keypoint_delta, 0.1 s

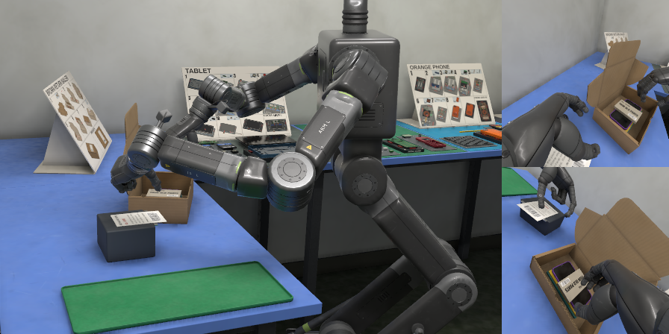R -170 503 1743, 1 100 0, -90 1 -43, 34, tips 15 22 124, 21 71 126, 4 71 125, -12 72 122, -28 74 109. L -237 487 1508, 27 76 60, 91 0 -41, 62, tips 15 -8 125, 23 -85 125, 6 -85 126, -10 -40 66, -21 -39 60. Base. Camera 623, 1 28 96, 100 -4 0

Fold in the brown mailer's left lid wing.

R473532484504499504496499499t500500500i500500500m500500500r500501500l500500500 L467510515501497504501497504t500500500i500500500m500500500r500500500l500500500 B500500500
